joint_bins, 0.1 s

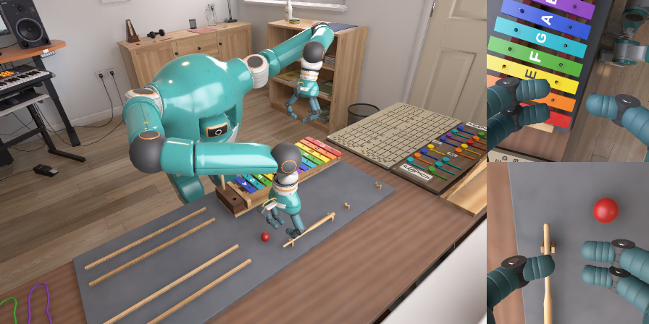R joints 115 50 -83 81 -84 83 55, 586 -116 61, -1 -1 -100, -100 -1 1, 21, tips 0 -19 130, 12 19 131, -12 19 131. L joints 95 107 -48 141 -61 73 -110, 341 224 177, 4 -28 -96, -99 -16 1, 28, tips 0 23 129, 12 -22 131, -12 -22 130. Torso joints 356. Base. Camera 956 -511 662, -66 49 -57, 64 77 -7

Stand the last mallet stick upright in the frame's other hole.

128 120 127 117 128 127 130 42 128 128 128 128 128 128 128 128 128 125 139 127 124 126 137 133 58 128 128 128 128 128 128 128 128 128 128 128 128 128
